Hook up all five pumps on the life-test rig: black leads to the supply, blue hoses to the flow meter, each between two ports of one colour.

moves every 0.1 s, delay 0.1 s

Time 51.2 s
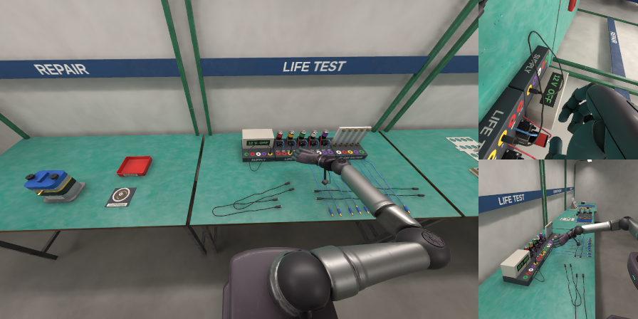C548 R583662406496544590400494498011t517528606i517566608m507544574r490541566l479539559e621621276

hold
R498499499
R491500498499497498500
R479503497498491495500
R464506495497484491500
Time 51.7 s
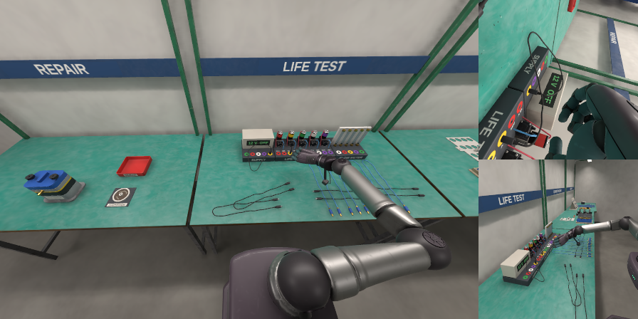C548 R582662406495544590400494498011t517528606i517566608m507544574r490541566l479539559e621620276

R450510491496477488500
R439513485494470484500
R433515478492463480500
R432516470491458477500
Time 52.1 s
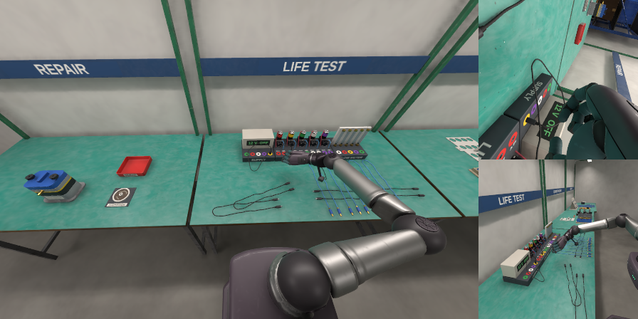C548 R566666403480550584404507473011t517528606i517566608m507544574r490541566l479539559e619615285

R437516463489455474500
R445514458488453471500
R457509456488452468500
R471503457487453465500
